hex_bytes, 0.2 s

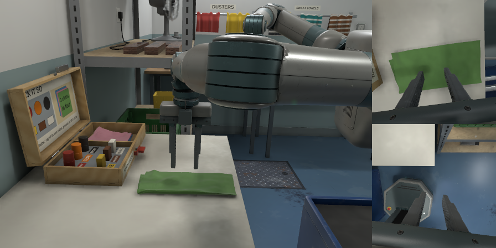R 243 268 1168, 0 100 0, 18 0 98, 40. L 2 363 780, -1 100 0, 100 1 -4, 49. Base. Camera 426, 0 31 95, 100 -1 0

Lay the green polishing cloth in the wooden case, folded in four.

800800800800800800AF36FE8988017EB8087999D586D80A78E
